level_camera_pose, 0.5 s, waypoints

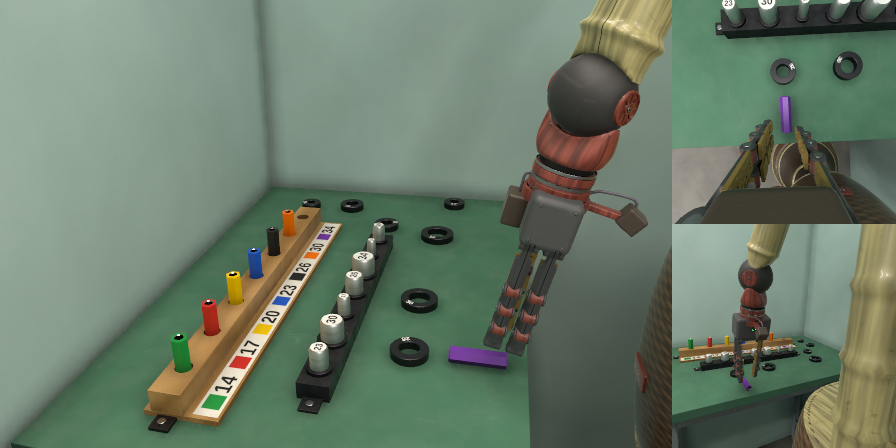R 190 403 615, -20 98 6, 26 0 97, 35. Camera 1268, -1 40 92, 100 3 0
R548601404480598506526500597035

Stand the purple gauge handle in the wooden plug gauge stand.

R547606405480598505525500597035
